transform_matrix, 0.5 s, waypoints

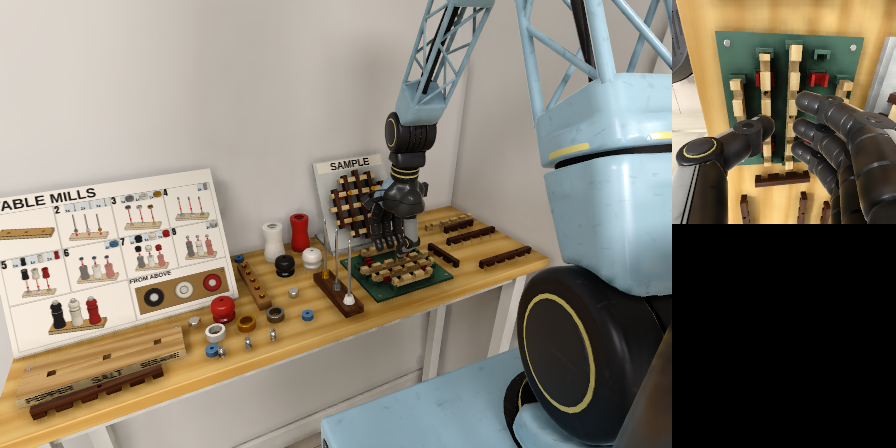R 629 -122 87, 10 0 -99, 99 4 10, 19, tips 0 -22 176, 30 20 178, 0 20 178, -30 20 178. Base. Camera -74 313 547, 83 -34 -44, -38 -93 -1
matrix: -0.043 0.994 0.101 0.629 0.999 0.043 -0.004 -0.122 -0.008 0.101 -0.995 0.087; gripper: 0.019; thumb: 0.000 -0.022 0.176; index: 0.030 0.020 0.178; middle: 0.000 0.020 0.178; ring: -0.030 0.020 0.178
base: 0.000 0.000 0.000

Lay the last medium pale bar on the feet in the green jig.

matrix: -0.043 0.994 0.099 0.629 0.999 0.044 -0.004 -0.122 -0.008 0.099 -0.995 0.087; gripper: 0.108; thumb: 0.000 -0.079 0.180; index: 0.030 0.101 0.173; middle: 0.000 0.075 0.183; ring: -0.030 0.102 0.173
